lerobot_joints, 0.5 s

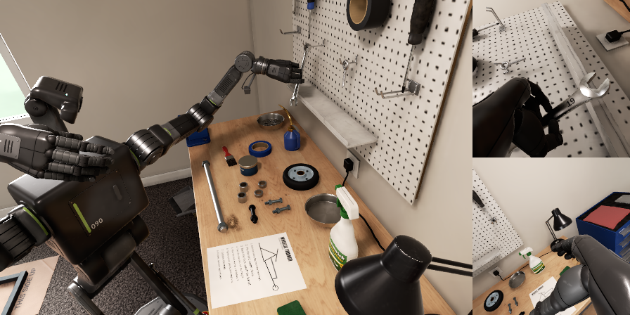R joints 123 43 -46 117 99 -88 115, 284 -51 563, 10 82 -56, 99 -12 1, 96, tips 15 -12 123, 21 106 124, 4 106 125, -13 107 122, -28 104 102. L joints 143 105 -93 86 78 -63 -80, 341 756 393, 49 78 -40, -86 52 -5, 6, tips 18 -32 107, 18 -61 109, 7 -44 66, -10 -42 59, -21 -41 53. Torso joints 324. Camera 795 -272 821, -52 65 -56, 83 55 -13
{"right_j1.pos": 122.9, "right_j2.pos": 43.4, "right_j3.pos": -45.8, "right_j4.pos": 116.8, "right_j5.pos": 98.7, "right_j6.pos": -87.7, "right_j7.pos": 115.2, "right_grip.pos": 100, "right_thumb_x.pos": 14.9, "right_thumb_y.pos": -12.0, "right_thumb_z.pos": 123.1, "right_index_x.pos": 21.1, "right_index_y.pos": 105.6, "right_index_z.pos": 124.2, "right_middle_x.pos": 3.9, "right_middle_y.pos": 106.3, "right_middle_z.pos": 125.3, "right_ring_x.pos": -12.5, "right_ring_y.pos": 106.7, "right_ring_z.pos": 121.6, "right_little_x.pos": -28.1, "right_little_y.pos": 104.3, "right_little_z.pos": 102.2, "left_j1.pos": 143.1, "left_j2.pos": 105.3, "left_j3.pos": -92.8, "left_j4.pos": 86.3, "left_j5.pos": 78.2, "left_j6.pos": -62.6, "left_j7.pos": -80.3, "left_grip.pos": 6, "left_thumb_x.pos": 18.4, "left_thumb_y.pos": -31.5, "left_thumb_z.pos": 106.6, "left_index_x.pos": 17.8, "left_index_y.pos": -60.9, "left_index_z.pos": 108.8, "left_middle_x.pos": 6.5, "left_middle_y.pos": -44.2, "left_middle_z.pos": 66.3, "left_ring_x.pos": -9.9, "left_ring_y.pos": -41.5, "left_ring_z.pos": 59.4, "left_little_x.pos": -21.1, "left_little_y.pos": -40.6, "left_little_z.pos": 53.5, "t1.pos": 323.7}

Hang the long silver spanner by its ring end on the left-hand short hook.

{"right_j1.pos": 122.9, "right_j2.pos": 43.4, "right_j3.pos": -45.8, "right_j4.pos": 116.8, "right_j5.pos": 98.8, "right_j6.pos": -87.7, "right_j7.pos": 115.2, "right_grip.pos": 100, "right_thumb_x.pos": 14.9, "right_thumb_y.pos": -12.0, "right_thumb_z.pos": 123.1, "right_index_x.pos": 21.1, "right_index_y.pos": 105.6, "right_index_z.pos": 124.2, "right_middle_x.pos": 3.9, "right_middle_y.pos": 106.3, "right_middle_z.pos": 125.3, "right_ring_x.pos": -12.6, "right_ring_y.pos": 106.7, "right_ring_z.pos": 121.6, "right_little_x.pos": -28.2, "right_little_y.pos": 104.3, "right_little_z.pos": 102.2, "left_j1.pos": 143.0, "left_j2.pos": 108.1, "left_j3.pos": -96.0, "left_j4.pos": 85.0, "left_j5.pos": 82.5, "left_j6.pos": -53.8, "left_j7.pos": -92.6, "left_grip.pos": 0, "left_thumb_x.pos": 17.7, "left_thumb_y.pos": -33.8, "left_thumb_z.pos": 104.7, "left_index_x.pos": 18.9, "left_index_y.pos": -55.0, "left_index_z.pos": 106.0, "left_middle_x.pos": 6.6, "left_middle_y.pos": -44.2, "left_middle_z.pos": 66.4, "left_ring_x.pos": -10.1, "left_ring_y.pos": -41.8, "left_ring_z.pos": 59.4, "left_little_x.pos": -20.5, "left_little_y.pos": -40.6, "left_little_z.pos": 53.4, "t1.pos": 323.7}
